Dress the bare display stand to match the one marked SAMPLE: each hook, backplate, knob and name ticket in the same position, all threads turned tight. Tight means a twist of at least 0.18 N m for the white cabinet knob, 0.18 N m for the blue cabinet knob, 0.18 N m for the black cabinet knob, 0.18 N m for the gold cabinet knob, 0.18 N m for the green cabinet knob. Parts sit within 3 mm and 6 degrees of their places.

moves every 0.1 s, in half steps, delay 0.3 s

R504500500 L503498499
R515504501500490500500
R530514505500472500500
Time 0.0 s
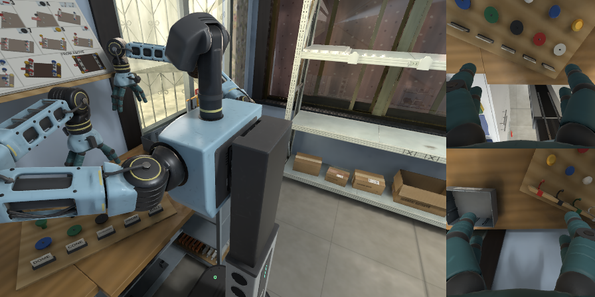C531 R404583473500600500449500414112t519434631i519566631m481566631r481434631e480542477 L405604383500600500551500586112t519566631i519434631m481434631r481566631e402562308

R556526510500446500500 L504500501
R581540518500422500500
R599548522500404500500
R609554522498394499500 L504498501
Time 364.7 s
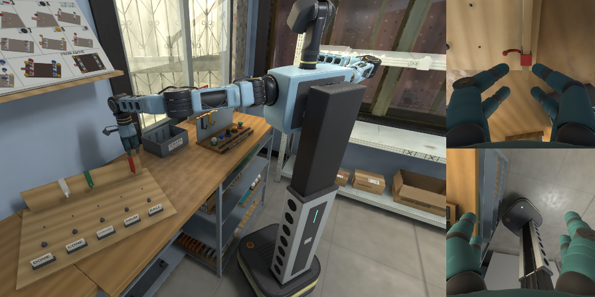C531 R621603569500600500596500471112t519434631i519566631m481566631r481434631e693558541 L401632457501600500442501582029t519522631i519477631m481477631r481523631e468564422

L497516507
L493532512
L495548513
L496556509
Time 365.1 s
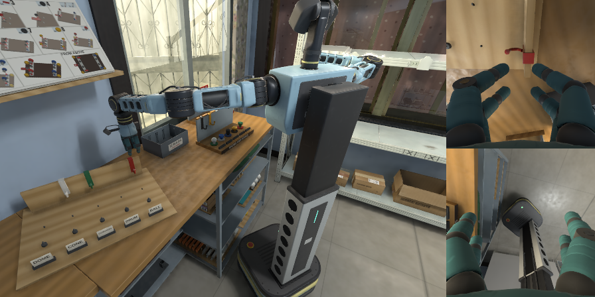C531 R622603568500600500596500471112t519434631i519566631m481566631r481434631e693558541 L402631457500600500442500581029t519522631i519477631m481477631r481523631e468564422

L500552506
L501540503
L503522499
hold
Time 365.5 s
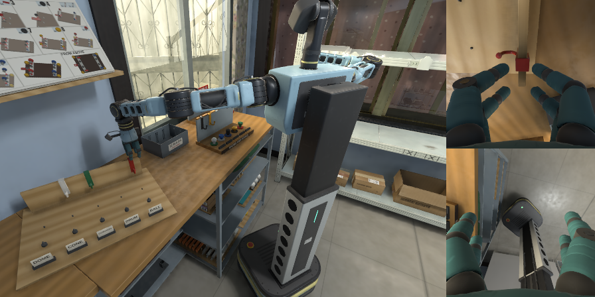C531 R622603568500600500596500471112t519434631i519566631m481566631r481434631e693558540 L400640460501600500442501581029t519522631i519477631m481477631r481523631e467566426

L503500499
hold
hold
Lt500494500i500506501
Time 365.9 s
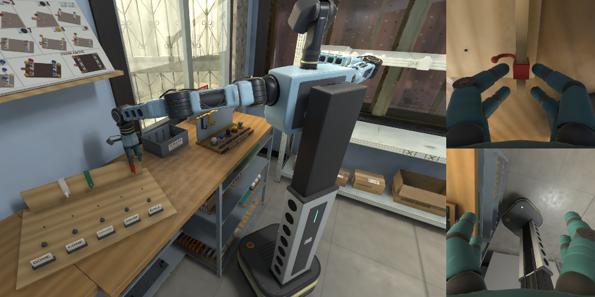C531 R622603568500600500596500471112t519434631i519566631m481566631r481434631e693558540 L400645460501600500442500581029t519522631i519477631m481477631r481523631e467568428

hold
Li500507500
Li500508499
Li500509499
hold
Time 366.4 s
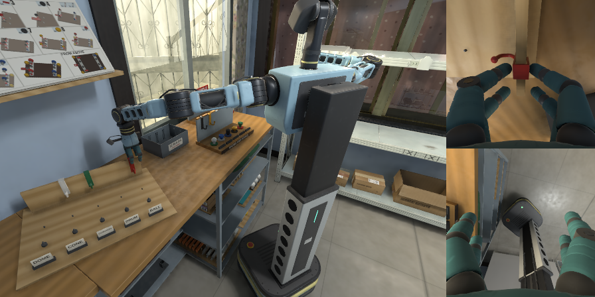C531 R622603568500600500596500471112t519434631i519566631m481566631r481434631e693558541 L400645460500600500442500581020t519517631i519482632m481477631r481523631e467568428

Lt499499500i500509498
Lt499497499i500509497
Lt499496498
Lt499495498
Lt500494497
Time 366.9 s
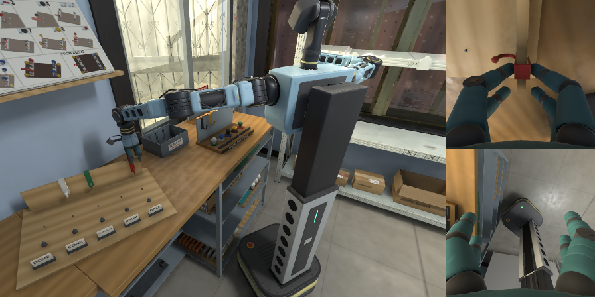C531 R622603568500600500596500471112t519434631i519566631m481566631r481434631e693558541 L400645460500600500442500581016t518518632i519486632m481477631r481523631e467568428

hold
hold
L503478499
L503458499
L503442499
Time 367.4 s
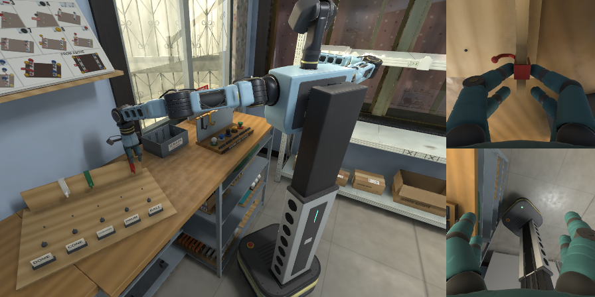C531 R622603568500600500596500471112t519434631i519566631m481566631r481434631e693558541 L400645460500600500442500581015t518517630i519486632m481477631r481523631e467568428

L505436498500502500500
L518434481
L534438472
L565450499500498500500
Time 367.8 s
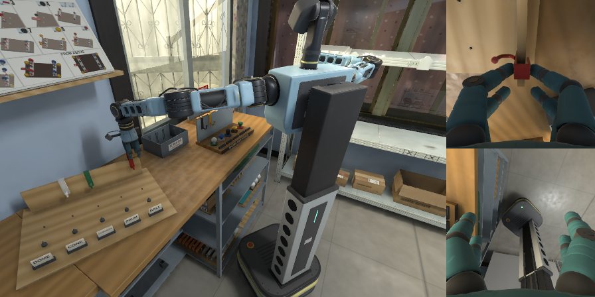C531 R622603568500600500596500471112t519434631i519566631m481566631r481434631e693558541 L400638460500600500442500581015t518517630i519486632m481477631r481523631e467567427

L590462540500494500500
L605474580501492498500
L606478600501492498500
L604482610501492498500
